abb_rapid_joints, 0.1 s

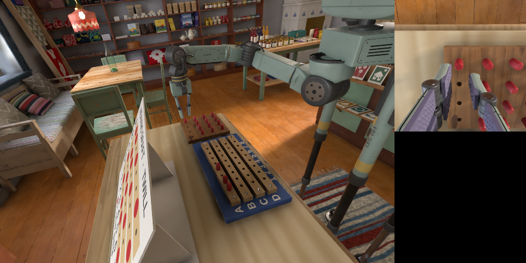R joints 58 102 -81 92 -78 98 -73, 750 -98 89, 0 1 -100, -95 -32 0, 23. Torso joints 619. Base. Camera 604 661 472, 11 -83 -54, -99 -6 -11
MoveAbsJ [57.9,101.6,-81.1,91.8,-77.6,98.3,-73.2], vmax, fine, tool0;
g_MoveTo 22.7;
Set_torso [618.6];
Set_base [0.0,0.0,0.0];

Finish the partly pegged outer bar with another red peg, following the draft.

MoveAbsJ [58.3,99.9,-82.9,92.1,-79.7,96.5,-74.0], vmax, fine, tool0;
